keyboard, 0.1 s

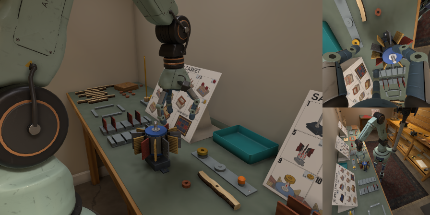R 34 272 668, 1 100 1, -97 1 25, 85, tips 0 -51 146, 43 25 146, -43 25 147. Base. Camera 455, -1 34 94, 100 3 0

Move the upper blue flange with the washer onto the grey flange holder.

> a17 f3 w3 e1
